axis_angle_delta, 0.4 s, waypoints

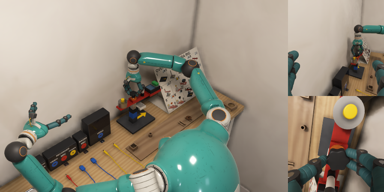R 552 -193 233, 0 0 -100, 96 26 0, 30, tips 0 -22 145, 12 24 146, -12 25 147. L 467 343 469, 50 -87 -7, -87 -49 -11, 126, tips 0 75 145, 12 -74 147, -12 -74 147. Base. Camera -445 738 1297, 55 -56 -62, -70 -71 2

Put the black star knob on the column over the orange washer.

right position: 0.0 0.0 -0.4; rotation: -0.01 0.10 -1.00 1.0; gripper: 1.5; thumb: 0.0 2.3 -0.9; index: 0.0 -1.8 -0.6; middle: 0.0 -1.9 -0.6
left position: 0.0 0.0 0.0; rotation: 0.38 -0.92 -0.02 0.2
base: 0.0 0.0 0.0
